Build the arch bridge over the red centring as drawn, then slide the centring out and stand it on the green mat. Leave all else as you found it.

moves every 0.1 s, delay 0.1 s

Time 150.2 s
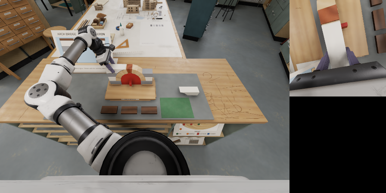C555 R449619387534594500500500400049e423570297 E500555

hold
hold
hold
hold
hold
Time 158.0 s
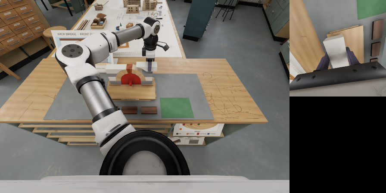C555 R504614386499600499499499400049e446552318 E500555

R494504501
R498502500
hold
hold
hold
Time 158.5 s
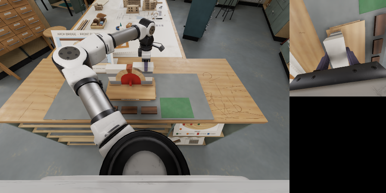C555 R500615387499600500499499400049e444553317 E500555

hold
R500501500
R500503500
R499505499
R499505499
R499505499
R499505500
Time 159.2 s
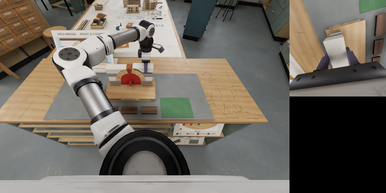C555 R500617387499600500499500400049e444553317 E500555

R499505500501500500500
R499503500
R500502500500500500515
hold
hold
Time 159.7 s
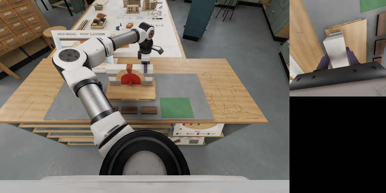C555 R499619387499600500499500400049e443554317 E500555

hold
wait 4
R500493500
R500484499500500500504
R498470496
R496463490
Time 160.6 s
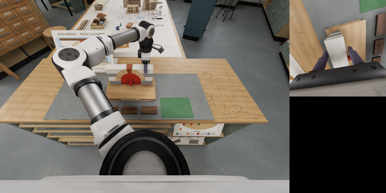C555 R499616387499600500499500400064e444553316 E500555

R491470480
R486486470
R482504461
R480517456
R479525455
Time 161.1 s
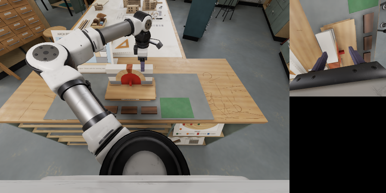C555 R494606375499600500499500400068e436546307 E500555

R480527455
R480528456
R480529456
R480530457
R481531457
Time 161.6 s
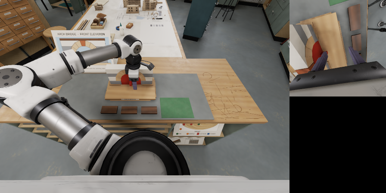C555 R484620352499600500499500400068e421550289 E500555

R482532459
R483532462
R486529470e487516471
R490525479e491516480
R495518488e496510491
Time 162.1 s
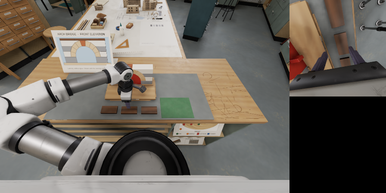C555 R475635333499600500499500400068e412557271 E500555

R498510495e498502496
hold
hold
R500500500
hold
